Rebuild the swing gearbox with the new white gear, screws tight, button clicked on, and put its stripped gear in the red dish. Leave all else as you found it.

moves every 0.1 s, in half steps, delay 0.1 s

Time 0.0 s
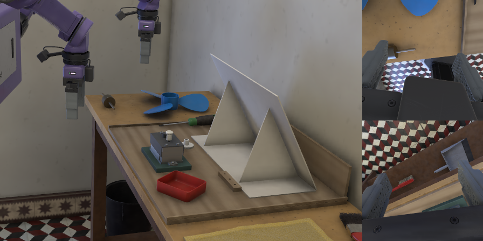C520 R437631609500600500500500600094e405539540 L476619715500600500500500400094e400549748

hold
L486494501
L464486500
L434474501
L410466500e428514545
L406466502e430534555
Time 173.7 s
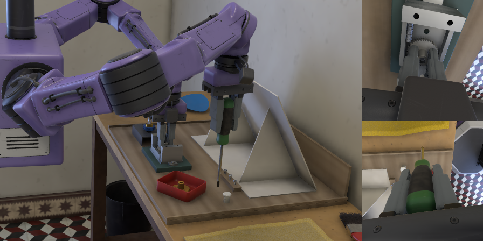C520 R528609534500600501411500454030e485565462 L497658622500600500405500467014e446570680

hold
hold
hold
L498494500
L498472500
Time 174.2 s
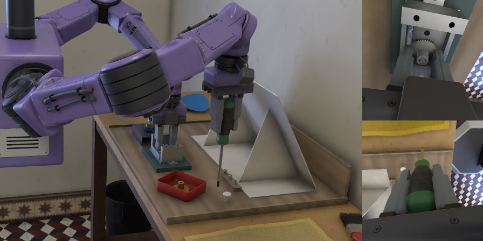C520 R528609534500600501411500454030e485565462 L497659622500600500405500467028e446570680

L500442500
L500414502e474464504
L496402507e468464507
L487414530
L476438558500500500514
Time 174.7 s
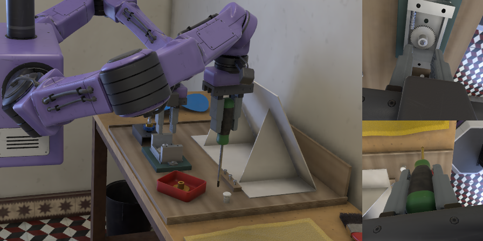C520 R528609534500600501411500454030e485565462 L497642624501600500405501468028e440564681

L464460594
L452474620500498502500e392528565
L447482629e387546564
L450488620
L466504585502498500500
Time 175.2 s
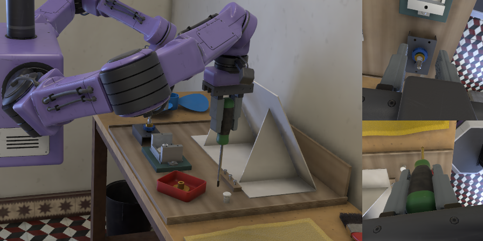C520 R528608534500600501411500454030e485565462 L488636645501600499406500467042e422567692

L480520549
L494524519
L498514508
hold
hold
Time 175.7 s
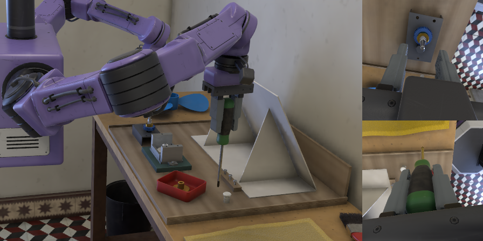C520 R528609534500600501411500454030e485565462 L484638653500600500406500466042e412573696

hold
L500520500500500500480
L500540498
L499552498
L500546500
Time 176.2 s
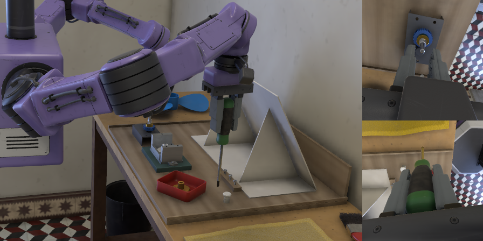C520 R528609534500600501411500454030e485565462 L484642653500600500406500466022e413574696

L498530500
hold
hold
L500500500
L500500500500500500478
hold
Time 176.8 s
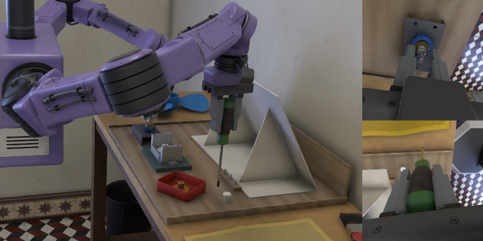C520 R528609534500600501411500454030e485565462 L484647653500600500406500466022e414575696

hold
hold
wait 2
L500496500
L500476500
L500454500
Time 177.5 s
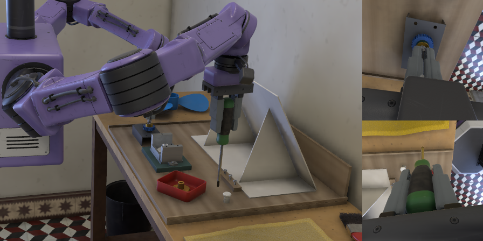C520 R528609534500600501411500454030e485565462 L484647653500600500406500466005e414575696

L500436500
L501432496
L505438487e504478493
L511450470e519474488
L522470441e549466476
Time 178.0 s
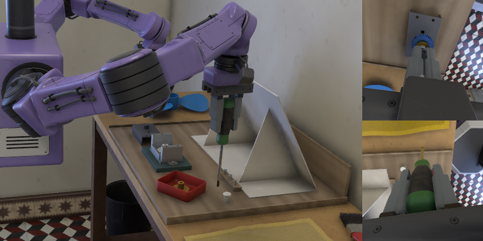C520 R528609534500600501411500454030e485565462 L485634652500600500406500466005e413571695

L532488415500502500500e572456465
L540498396e587454454
L542502391e590460447
L542502391e590466439
L539504394498502500500e585472435
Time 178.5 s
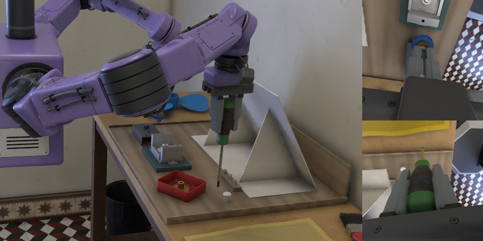C520 R528609534500600501411500454030e485565462 L492632633500600501406500467005e427562688

L534512405e576482440
L529520420e565494449
L520534447
L510540474
L504534493
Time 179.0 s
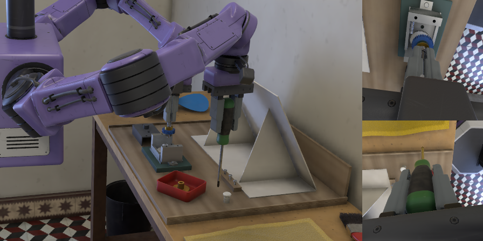C520 R528609534500600501411500454030e485565462 L499637615500600500405500468005e445559675

hold
hold
hold
L500516500
L500532500498500500500
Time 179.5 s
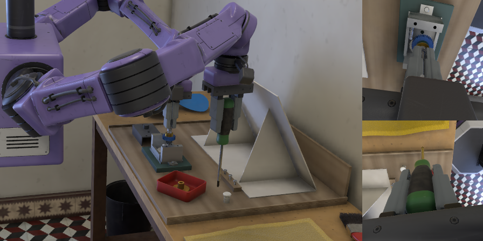C520 R528609534500600501411500454030e485565462 L499639615500600500405500468005e446560675

L500540502
L500534502
L500526502
L498524500
L500522500e505516503
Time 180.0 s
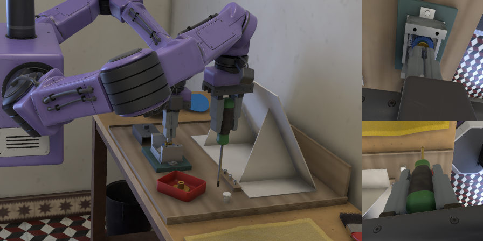C520 R528609534500600501411500454030e485565462 L500647615500600499405500468005e447563675

L500520500
L500514500
hold
hold
L500500500500500500519
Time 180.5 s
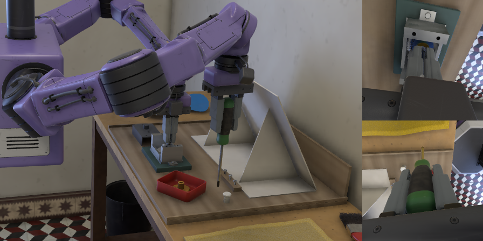C520 R528609534500600501411500454030e485565462 L500650615500600499405500468005e448565675

hold
L500500500
hold
L498496500
L498474500
L499452504
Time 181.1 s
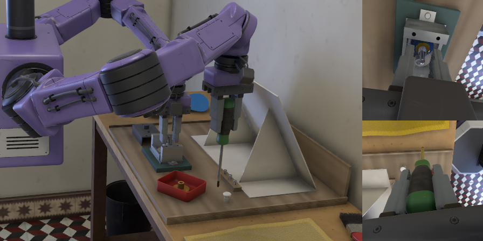C520 R528609534500600501411500454030e485565462 L500650615500600499405500468024e448565675

L493448521
L483460545500500500540
L466480583500498500540e431510558
L458492611500498500540e411524572
L449502632502498500515e394538578
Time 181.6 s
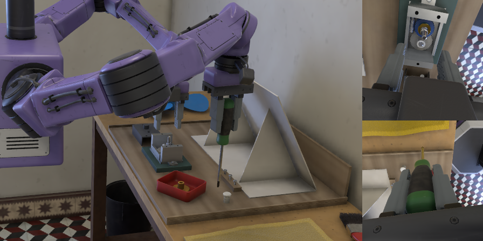C520 R528609534500600501411500454030e485565462 L497641622501600499405500467063e441562680

L448504638e387544570
L448506636e383552561
L452508628e390558548
L460522602
L471536573
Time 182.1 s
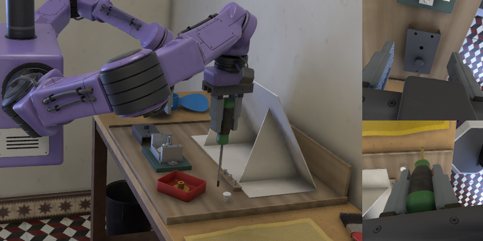C520 R528609534500600501411500454030e485565462 L486642650501600499406501467078e416572695

L485550540
L494552519
L499536506
L500518502
L500504502502500500500
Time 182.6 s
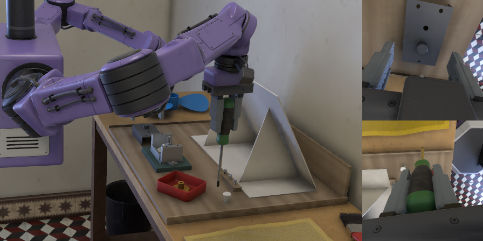C520 R528609534500600501411500454030e485565462 L482651660500600500406500467078e409579698

hold
hold
L500518500
L500536500
L498548500
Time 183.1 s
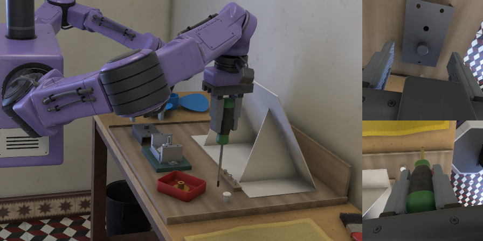C520 R528609534500600501411500454030e485565462 L482652660500600500406500467078e409579698

L500546500
L500540500
L500536500
L500522500
hold
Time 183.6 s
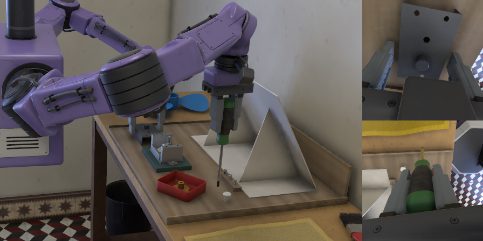C520 R528609534500600501411500454030e485565462 L482662660500600500406500467078e412581698

hold
hold
L498500500500500500460
L500500500500500500460
L500500500500500500460
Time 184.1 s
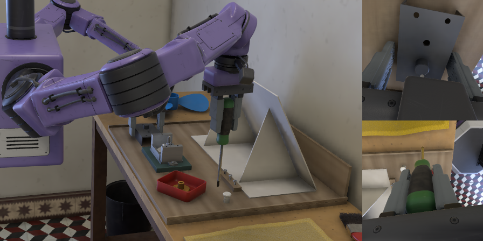C520 R528609534500600501411500454030e485565462 L482663660500600500406500467063e412581698

L500500500500500500490
L500500500500500500490
L500500500500500500490
L500486500
L500460500
L500432500e481492502
L498410500e477488501
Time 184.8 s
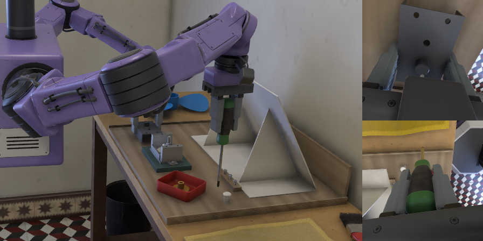C520 R528609534500600501411500454030e485565462 L482659660500600500406500467063e411580698

L501404496e484480498
L504406491e495474495
L513426472499500504500
L523452444498500508500
L535478418498500510500
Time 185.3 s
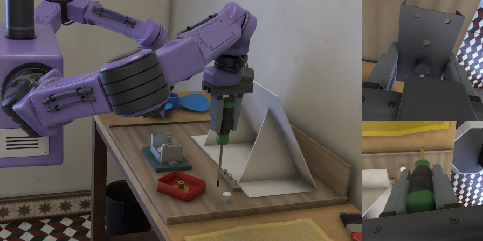C520 R528608534500600501411500454030e485565462 L483641657499600500406499467063e409576697

L543490401496500509500
L545496393496500509500e604458450
L546498392494500509500
L543500393496502509500
L544502399494502509500
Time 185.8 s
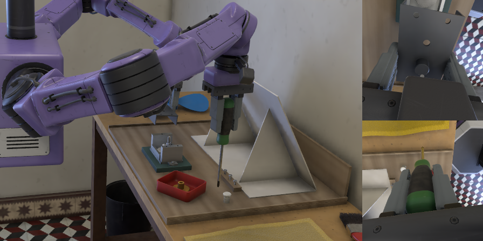C520 R528608534500600501411500454030e485565462 L493638636491600498406491467063e430565688

L535508418496502507500
L523520446
L510526474498500501500
hold
hold
